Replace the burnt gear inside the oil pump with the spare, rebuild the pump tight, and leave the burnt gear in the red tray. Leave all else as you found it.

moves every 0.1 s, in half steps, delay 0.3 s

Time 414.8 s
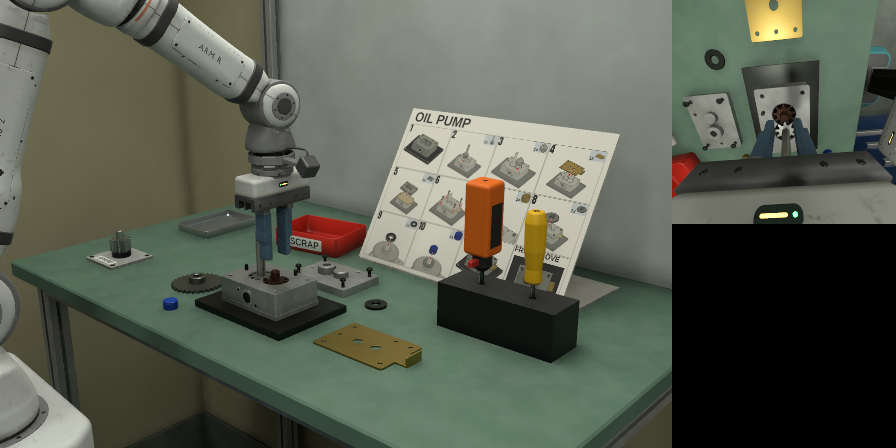C517 R474603539499600500430500428026e411496491

hold
hold
R500500498500500500474
hold
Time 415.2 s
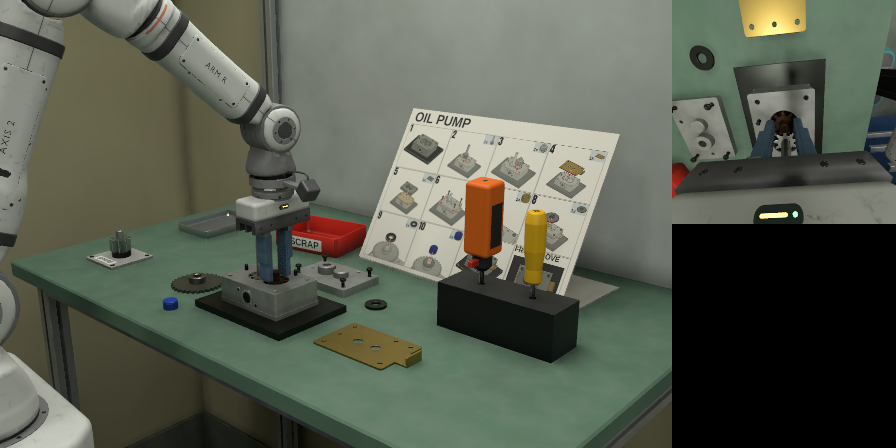C517 R474610539499600500430500428026e415497493

hold
hold
hold
hold
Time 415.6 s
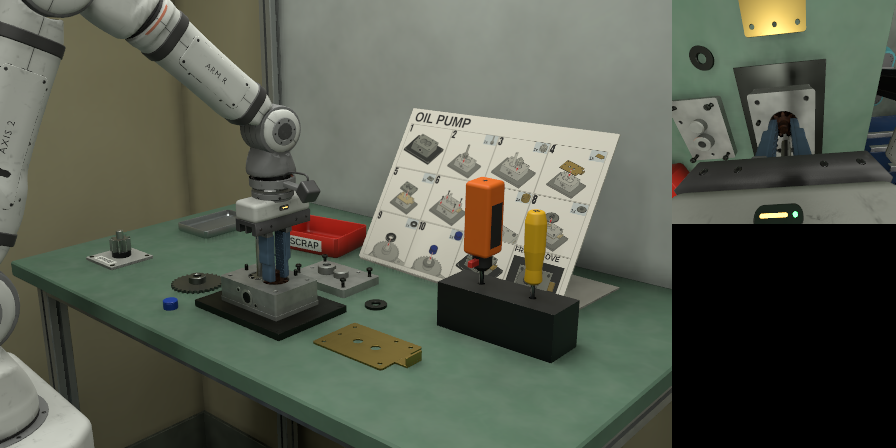C517 R474610539500600500430500428014e415497493

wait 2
R500488500
R500474500
R500456500
R500440500
R500416500
